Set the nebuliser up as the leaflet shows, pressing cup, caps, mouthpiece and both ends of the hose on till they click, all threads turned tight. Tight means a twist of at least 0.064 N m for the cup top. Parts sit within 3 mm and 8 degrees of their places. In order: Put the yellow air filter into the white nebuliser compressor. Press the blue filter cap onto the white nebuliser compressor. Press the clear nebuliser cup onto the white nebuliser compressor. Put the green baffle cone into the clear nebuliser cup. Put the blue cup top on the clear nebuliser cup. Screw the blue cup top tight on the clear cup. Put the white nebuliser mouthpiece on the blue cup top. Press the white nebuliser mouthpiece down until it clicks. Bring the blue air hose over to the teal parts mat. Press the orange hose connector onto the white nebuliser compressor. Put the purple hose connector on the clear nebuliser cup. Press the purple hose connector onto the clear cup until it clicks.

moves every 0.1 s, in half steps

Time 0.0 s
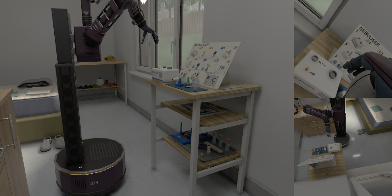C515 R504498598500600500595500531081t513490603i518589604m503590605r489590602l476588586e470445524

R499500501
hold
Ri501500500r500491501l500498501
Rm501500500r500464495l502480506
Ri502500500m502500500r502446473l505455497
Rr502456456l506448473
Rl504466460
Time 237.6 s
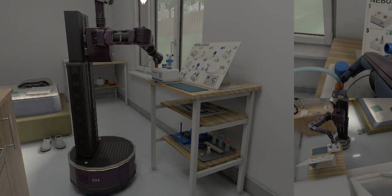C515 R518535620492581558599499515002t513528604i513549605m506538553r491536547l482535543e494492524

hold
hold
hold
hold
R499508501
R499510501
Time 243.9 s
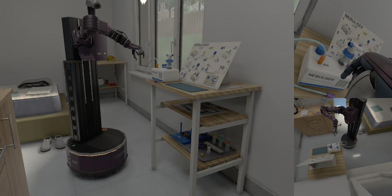C515 R487523607528595511596473491026t513512604i513566605m506536562r491534555l482533550e422474544

hold
R503504497t500501500i500499500 B500500500
R510514493492498497500t500505500i500495500
R520530492480494491500
R536554480468490484500t500505500i500495500
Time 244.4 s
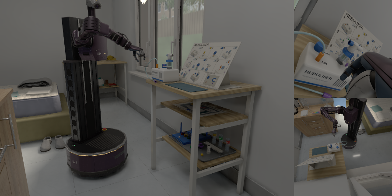C515 R490528605531595504595469496020t513516604i513561605m506536562r491534555l482533550e423476544

R549574467460488478500t500504500i500496500
R555584462455490473500t500504500e529566511
R555586468457492472500i500496499e531570515
R550582477468494475500t500512497i501487497m500500498r500500498l501500498
R544576488479496484500t500504499i500496499m499500500r501500500l501500500
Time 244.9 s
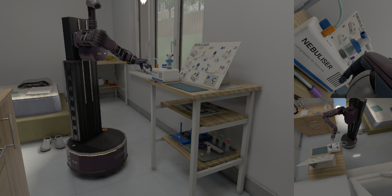C515 R503546596549584479587453514011t513522604i513555604m506536562r491534555l482533550e430492547

R537564498t500511497i501490497m500500498r500500498l500500498e521550519
R530550505496500496500t499494502i499507502m500500501r500500501l500500501e522538523
R517528506
R506512503t500492502
hold
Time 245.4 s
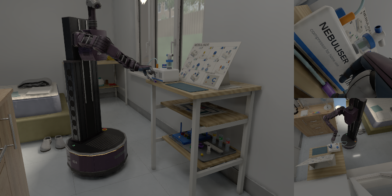C515 R509557596553581476585450517013t512521605i513557605m506536562r492534555l482533550e434501551

R499498501
Ri500501500
R503504503
R510516505
R514526509
R515530510
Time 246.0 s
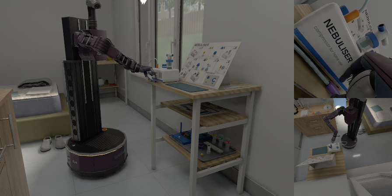C515 R510560596553581476585450517014t513520605i513558605m506536562r492534555l482533550e435503553

R513522507
hold
hold
R500500503
hold
Rt500506500i500495500
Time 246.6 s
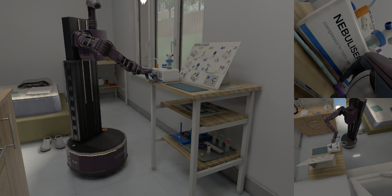C515 R512563597553581476585450517014t513520605i513558605m506536562r492534555l482533550e436506554

hold
Ri500494500
Rt500505500i501494500
Rt500504500i501494500
Rt500503500i500499500
